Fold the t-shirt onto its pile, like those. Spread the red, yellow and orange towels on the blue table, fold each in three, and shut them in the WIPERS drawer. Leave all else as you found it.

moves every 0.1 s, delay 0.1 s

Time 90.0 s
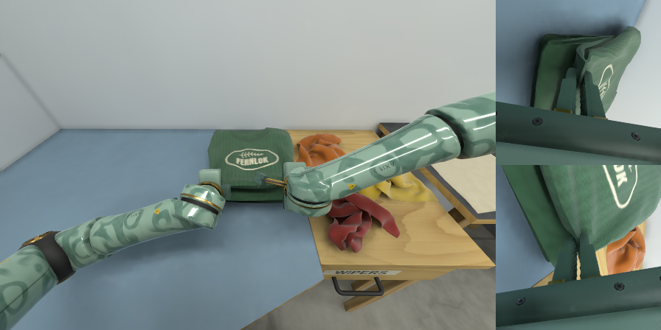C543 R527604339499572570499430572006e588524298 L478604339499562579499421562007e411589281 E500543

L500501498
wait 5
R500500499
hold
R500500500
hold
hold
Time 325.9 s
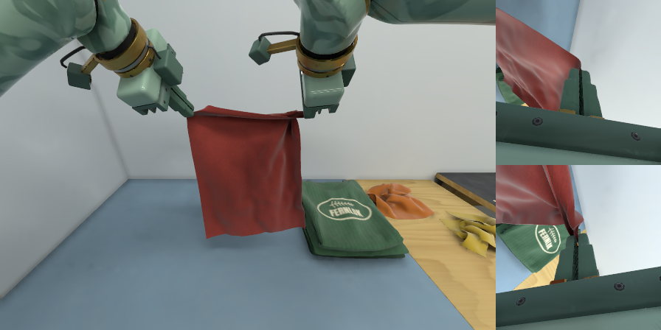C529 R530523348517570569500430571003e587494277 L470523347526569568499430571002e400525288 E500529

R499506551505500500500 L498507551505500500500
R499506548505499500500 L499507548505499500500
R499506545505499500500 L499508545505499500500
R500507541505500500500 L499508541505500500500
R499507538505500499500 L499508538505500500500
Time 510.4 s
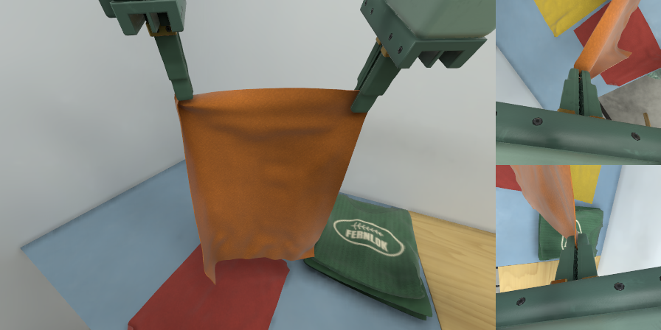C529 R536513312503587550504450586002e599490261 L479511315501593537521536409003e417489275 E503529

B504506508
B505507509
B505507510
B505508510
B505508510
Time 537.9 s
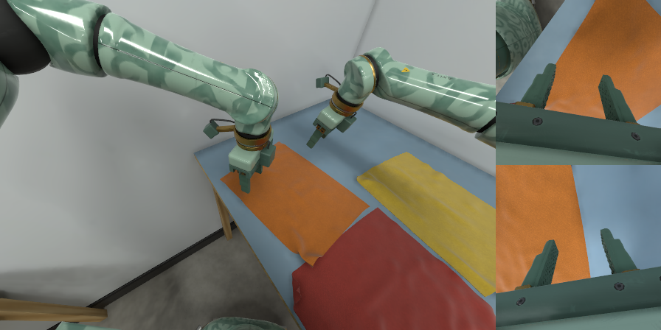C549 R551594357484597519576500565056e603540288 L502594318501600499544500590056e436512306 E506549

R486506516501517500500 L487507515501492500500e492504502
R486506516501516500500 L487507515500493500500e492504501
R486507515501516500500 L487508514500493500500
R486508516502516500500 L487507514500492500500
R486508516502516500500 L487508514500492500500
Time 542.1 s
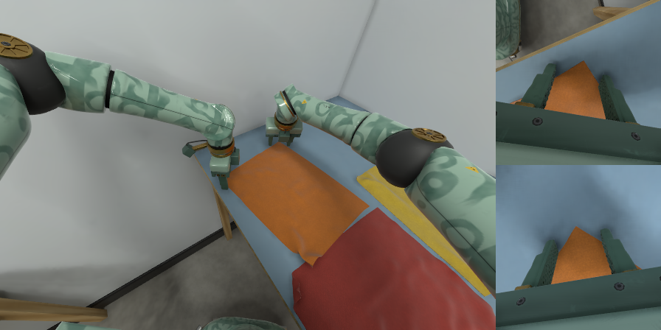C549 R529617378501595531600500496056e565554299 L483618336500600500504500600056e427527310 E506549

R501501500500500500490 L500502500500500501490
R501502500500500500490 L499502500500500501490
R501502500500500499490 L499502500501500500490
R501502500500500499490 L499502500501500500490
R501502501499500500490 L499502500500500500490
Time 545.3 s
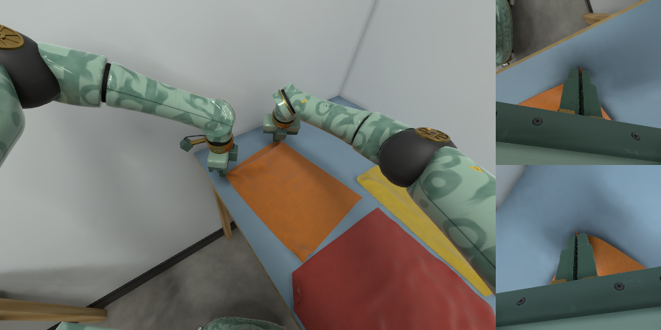C549 R525613381497592539600505496002e566553299 L480614340494600506508494600002e427524309 E506549

R499487501503491502500 L499485501505510507500e501495499
R505482493502489500500 L505481494504512507500e505492499
R509481488501487499500 L509479490503512507500e510486498
R511481487500487499500 L512479489503512506500
R511483486500486499500 L513483487502513507500
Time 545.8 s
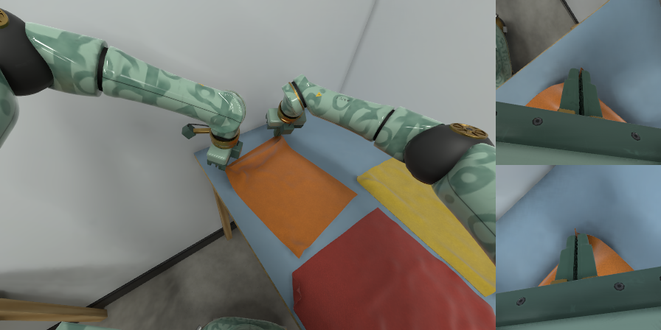C549 R526605379488590543599506515002e575551298 L481605339484597516528489595002e429519308 E506549

R511485485500486498500 L513485487502514507500
R513487484501486497500 L514486485502514507500
R514487483501485497500 L515487484501514508500
R514491482501485497500 L516491484501513508500
R514496482502486497500 L516495484501513508500
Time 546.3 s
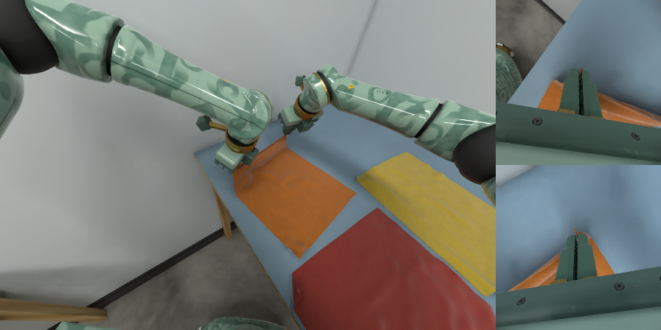C549 R533597371481589541592501540002e589546294 L489598331477594525553491584002e439512307 E506549

R514500481503487498500 L515500484501513507500
R514503481503487498500 L516503483500512507500
R514506481503488498500 L516506482500511507500
R514509481503488498500 L516507483500511507500
R514509482504488498500 L515509484500511506500
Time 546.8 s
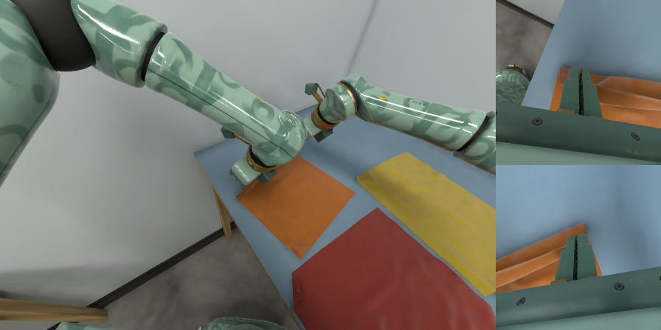C549 R540599362475588541580494560002e603547287 L497599323470590531571499570002e452511305 E506549

R513509483504489498500 L515510484499510506500
R512512484504491498500 L514511485499509505500
R511514485503493498500 L512513486499508504500
R510515486503493498500 L511515487499507504500
R510517487503493498500 L511517487499506504500
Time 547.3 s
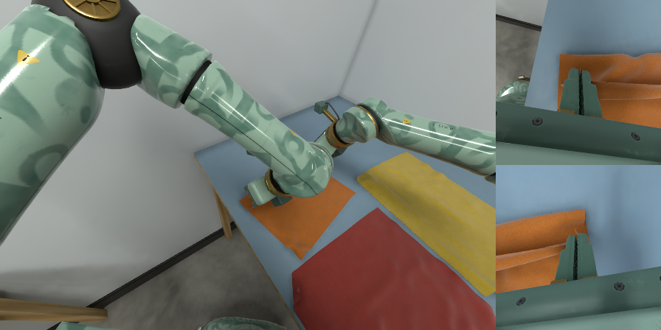C549 R547605353471586543568486572002e613550279 L505605315467587536582508557002e464515304 E506549

R509516489503495498500 L509516489499505503500e513517500
R508515491502496499500 L507514491499504502500e504521504
R505511494501497499500 L505511493499503501500e502520504
R503508496 L503509495499502500500e500514503
R502504498500499499500 L501505497e499508502
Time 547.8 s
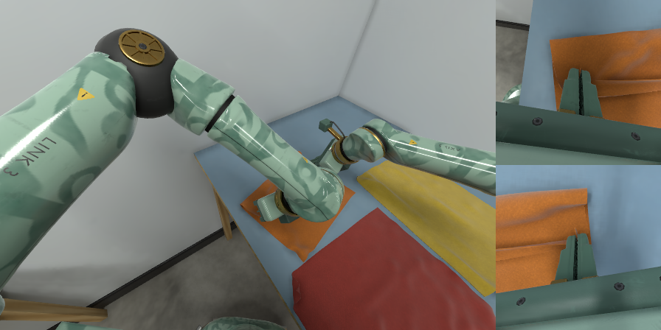C549 R551613349470585544561482577002e618554274 L509613311466587536585512550002e470525304 E506549

hold
R500500499
hold
R500499500
R498497502 L499496501
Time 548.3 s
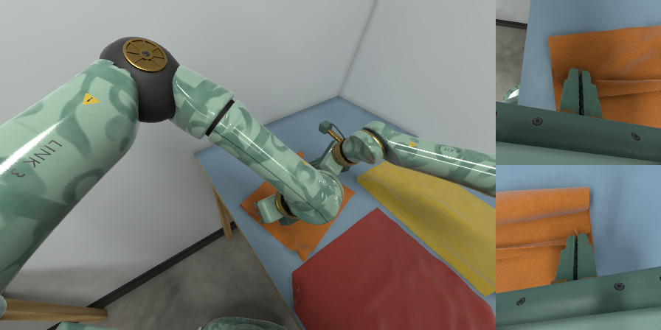C549 R551614348470585544561482577002e618554273 L509614311466587536586512550002e470527305 E506549

R496493503 L497492502500499499500
R494488505499500499500 L495488503499498499500
R491485507498500499500 L494485505499497498500
R489484509498501499500 L492484506499496498500
R488484511498501499500 L490484508499496498500
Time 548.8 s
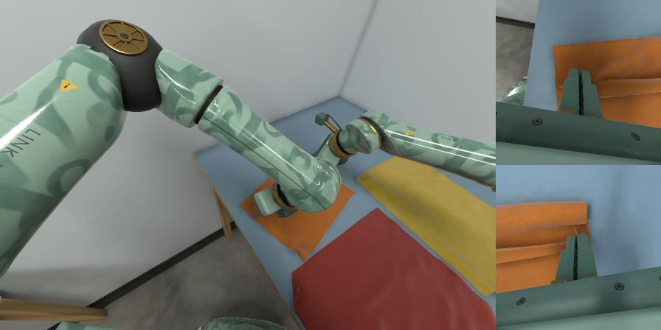C549 R548609351471586542561483578002e616552276 L507609312467588534584510553002e466523305 E506549

R487486511498500500500 L490486509499496498500
R487487512498500500500 L489488510499496498500
R487490513498502499500 L488490510499495497500
R486492513498504499500 L487492511499495496500
R485493513497506499500 L485493513499494496500
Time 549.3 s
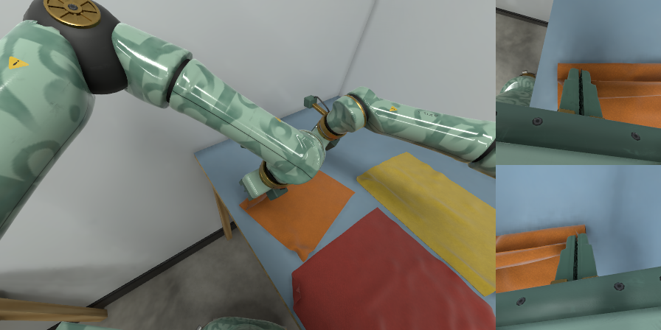C549 R541602358473588539562486577002e608548284 L501602317469590530580507560002e457518307 E506549

R485493515498506499500 L484493515499494496500
R484494516498506500500 L483494516500494495500
R484496515498507500500 L483496516500493495500
R484497515498507500500 L483498515499493496500
R485499515499507500500 L483500515499494496500
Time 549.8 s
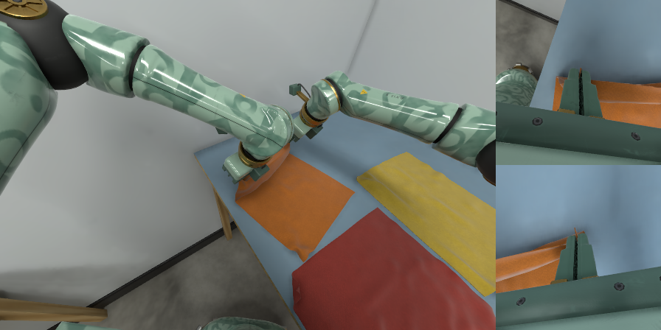C549 R533600366478590537571489569002e596546292 L493600326474593525573502569002e444518308 E506549

R484503516500507500500 L482504516500494496500
R483508517501507500500 L481509517500494497500
R483512517502506500500 L482512516499495497500
R484512516502506500500 L484512514499495497500
R488509511502506500500 L488510511500495497500
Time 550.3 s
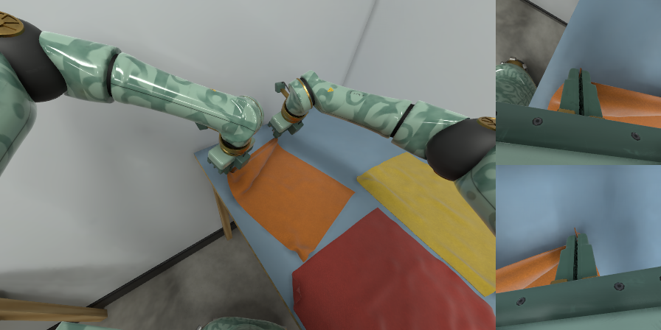C549 R524604375482590539579490560002e581547297 L483604334478595521565498576002e432522309 E506549

R494505506502505500500 L493506506500496497500
R501499499501501501500 L500499498501499500500
R507494493500497502500 L507493492502502503500
R513489487500495502500 L513488486502504504500
R516487483500495501500 L517487483502505504500
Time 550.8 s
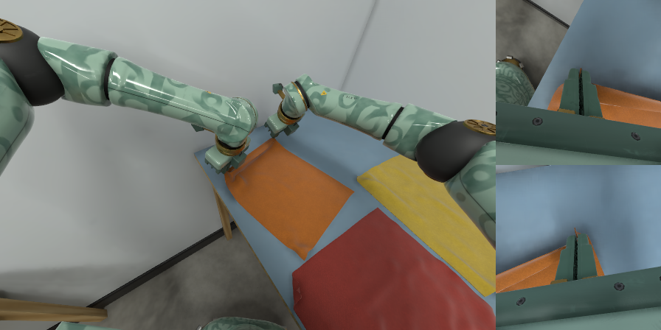C549 R523604375481589541581490558002e578549297 L483604335478595522564497577002e430523309 E506549

R517489481499495501500 L517488482502504505500
R517493482499494501500 L517492482502504505500
R516499483501492501500 L517498483502506505500
R514504483503491500500 L516504484501508506500
R513510484504490500500 L515509485501509507500
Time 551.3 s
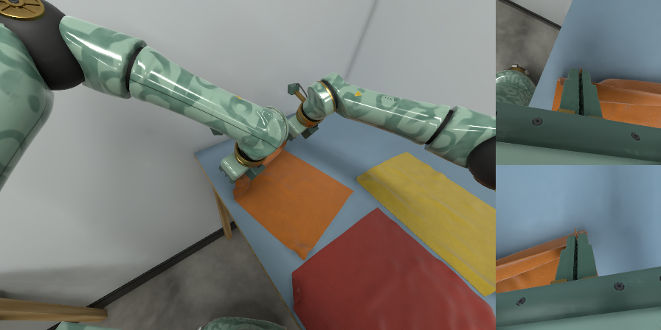C549 R532601366475588540573490567002e594547292 L492601326472592528571500570002e442518308 E506549

R513513485504490500500 L514512486501509507500
R511514487503491500500 L513515488501509506500
R510515489503492500500 L510515489500508505500
R508516491503493499500 L508515491500507504500
R506515492503495499500 L507515492499506504500
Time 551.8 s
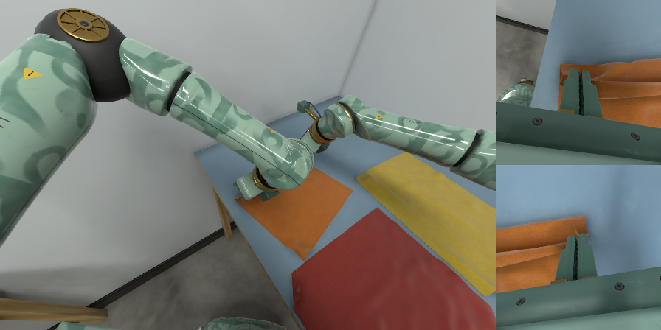C549 R539608360469586541561485578002e605552285 L498608320466588534581509558002e456521308 E506549

R505512494503496499500 L505513494499504503500
R503509497502497499500 L503509496500503501500
R501505498 L501504498
R500501499
hold
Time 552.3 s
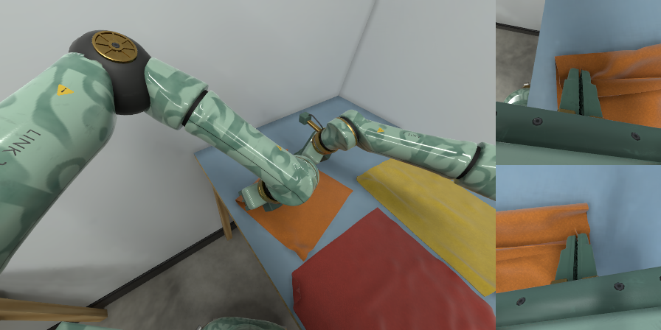C549 R540613357468585542557481580002e608555283 L500613318465587536584512554002e461526308 E506549

hold
R500499501500498500528 L501500498500498501528
R500499501500497501500 L502500496500497501500
R501499499500498500500 L505500494499498500500
R503500495499499499500 L506500492498499499500
R506500492498499498500 L507501491498500498500
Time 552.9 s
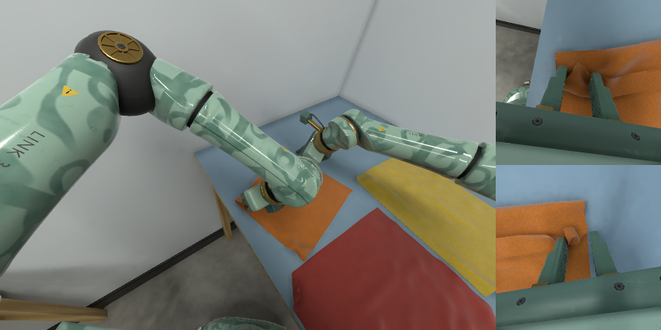C549 R540613358467585541555482582030e608555283 L501613316463587534582513556030e463526307 E506549

R509501489498500497500 L508501491498500497500
R509500489498500497500 L508500490497500497500
R509499489497500497500 L508499490497500497500
R509497490496500496500 L509497490497500496500
R508496490496500496500 L509496490496500496500
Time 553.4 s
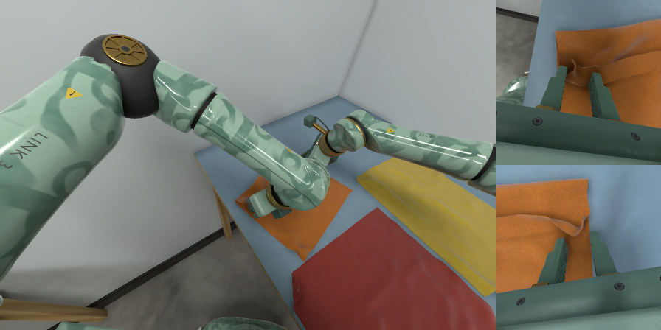C549 R545613353471588538553482583030e611553281 L506614312468590530582511556030e464527307 E506549

R508495492496500496500 L507495492496500496500
R507494493496500497500 L506495492497500497500
R506493493497500497500 L505494493497500497500
R506493494497500497500 L505492493497500497500
R506491495497500497500 L504490494497500497500
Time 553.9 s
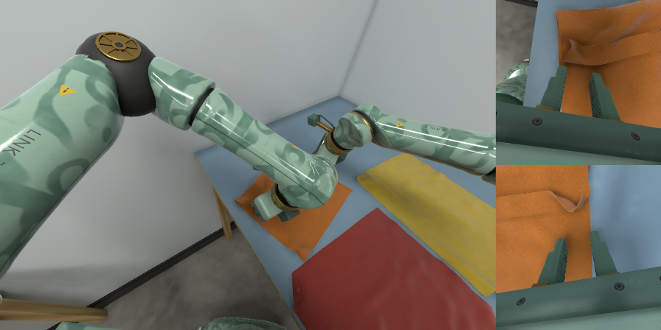C549 R549611348476592532552484584030e612549280 L510611307474593524583509555030e463526307 E506549

R505489495497500497500 L504489494497500497500
R504488495497500497500 L504488495497500497500
R504487496497500497500 L503488495498500497500
R503487497498500497500 L503488496498500497500
R503488498498500497500 L502488497498500498500
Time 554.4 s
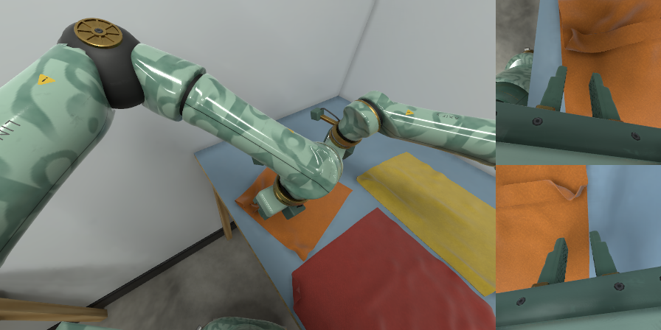C549 R552605346481595527551486585030e613544280 L512605304479596519584507554030e460523307 E506549

R502490499498500498500 L501490498498500499500
R501493499 L500493498498500499500
L500496499
R500498500
hold
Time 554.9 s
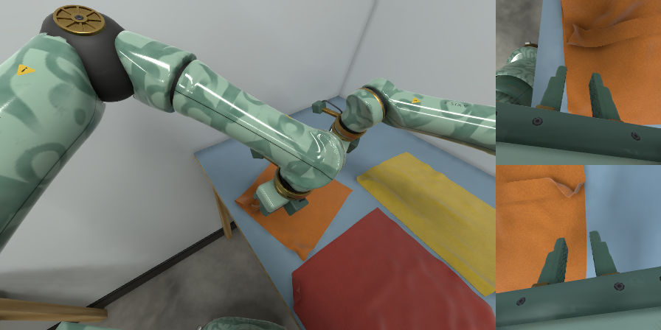C549 R553601346484596525551487585030e612541281 L513601303482597516584507554030e458521307 E506549

hold
R499500500500498499510 L499500500500497499516
R499500500500495498500 L499500501500493499500
R498500501500492497500 L498500502501489498500
R497501502500490497500 L497501501501486498500
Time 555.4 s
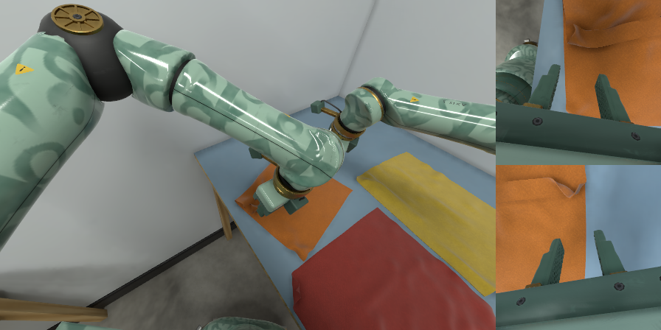C549 R552601346485596524548486587040e612541281 L513601304482597515581506558046e457521307 E506549

R495501502500488496500 L496501502500484498500
R495501502500486496500 L496501502500482497500
R495501503500486496500 L496501503500482497500
R495500503500486496500 L496501503500482497500
R496500502500486496500 L496501503500481497500
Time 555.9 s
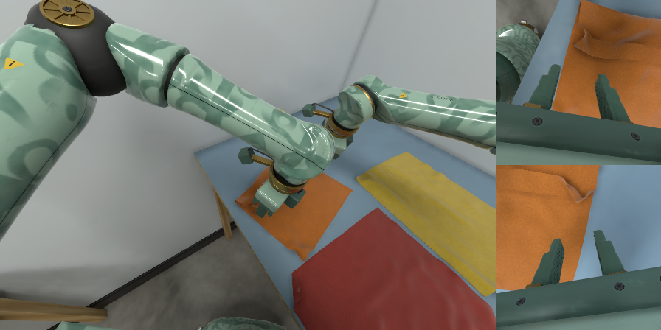C549 R550602347486597521525483595040e608539284 L511602305482598511560502580046e456519307 E506549

R496501502500486496500 L496501502501481497500
R496501503500487496500 L496501502501482497500
R495501503501486496500 L496501502500482497500
R495501503501486496500 L496501502500482497500
R495501502500486495500 L496501503500482497500
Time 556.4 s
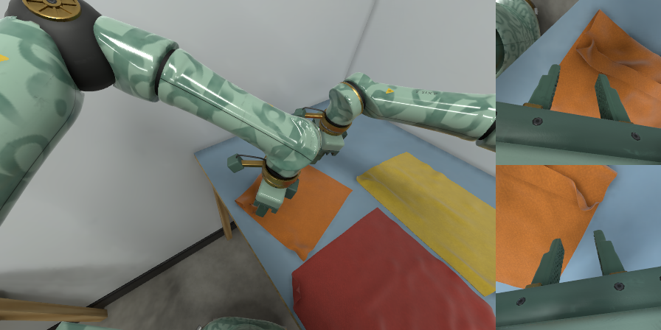C549 R548603349488598518498482598040e604538287 L509603306485599506529499596046e453517307 E506549

R495501502500486495500 L496501503500482497500
R495501503500487496500 L496501502501481497500
R496501503500487496500 L496501502501482497500
R496501502500486496500 L497501502500482497500
R495501502500486496500 L496501503500482497500
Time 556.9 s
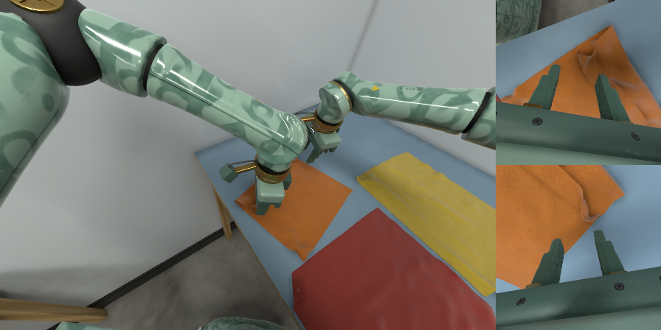C549 R545604351492598516472483594040e599536290 L507604308489599503494497600046e449516307 E506549

R496500503500486496500 L496501503501482497500
R495500503501486496500 L496501502501482496500
R495501503501486496500 L496501502500481496500
R495501502500486496500 L496501502500481497500
R496501502500487496500 L496501503500482497500
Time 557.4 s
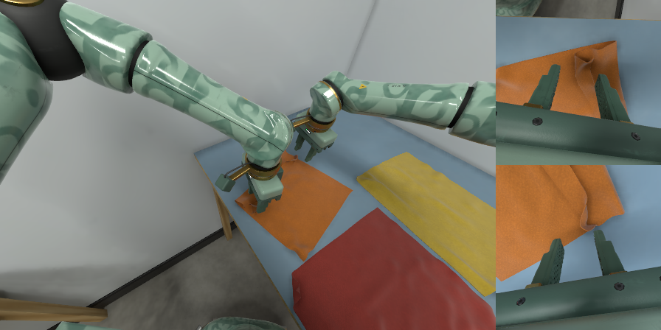C549 R543605352496599515446485583040e594535293 L505605310495600500460498592046e445514307 E506549

R497501502500488496500 L496501502500484497500
R496501502500489496500 L497501502500485498500
R497500502500491497500 L498500501500488498500
R498500501500493498500 L498500501500492499500
L499500500500496499500
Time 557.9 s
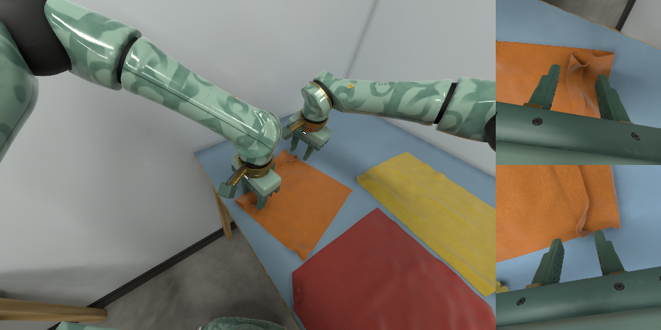C549 R541605354499599514429490569040e589534294 L503605311499600500435500576046e442513307 E506549

hold
hold
R499500499501500500494 L501502498500500500510
R499502499 L501504497
R499505498 L502507497
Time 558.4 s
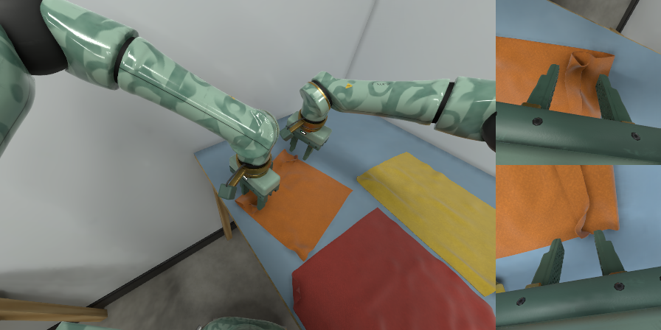C549 R540606354500599515427490567033e589534295 L503606311500600500432500573057e442513307 E506549

R499507498 L502510496501501500500
R499509498 L502512497
R499511499500500501500 L501513498
R500511499 L500513498
R500510499 L500511499
